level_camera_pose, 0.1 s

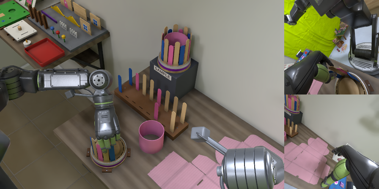R 219 616 321, 0 100 0, 71 0 70, 96, tips 15 -12 123, 21 106 124, 4 106 125, -13 107 122, -28 104 102. L -126 888 592, 3 99 -11, -14 11 98, 8, tips 15 -30 125, 15 -63 126, 7 -44 70, -10 -41 61, -21 -39 56. Base. Camera 1015, 0 73 68, 100 0 0
R555654330500600500571500570096t500500500i500500500m500500500r500500500l500500500 L468722398503599489486511598008t500500500i500500500m500500500r500500500l500500500 B500500500

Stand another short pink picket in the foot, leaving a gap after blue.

Lt500501500m500500502r500501504l500499503
